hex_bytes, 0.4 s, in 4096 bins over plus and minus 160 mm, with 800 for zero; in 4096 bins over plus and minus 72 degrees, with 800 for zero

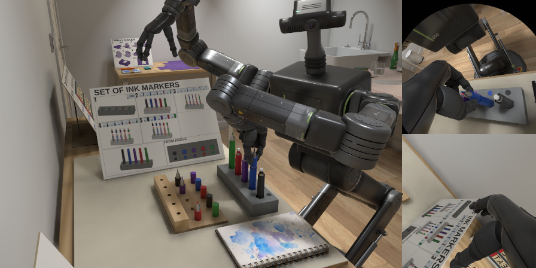R -139 163 1188, 0 100 0, -81 0 -58, 96, tips 15 -12 123, 21 106 124, 4 106 125, -13 107 122, -28 104 102. L 135 395 866, 0 100 2, -69 1 -72, 4, tips 14 -34 124, 16 -61 125, 6 -45 63, -10 -43 56, -22 -42 51. Base. Camera 536, -1 35 94, 100 2 0

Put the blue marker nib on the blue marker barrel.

7FB7FE8018008008000008008008008008008008008008008008008008008008008017FF8047FD7F6CBFFEF800800800800800800800800800800800800800800800800800800
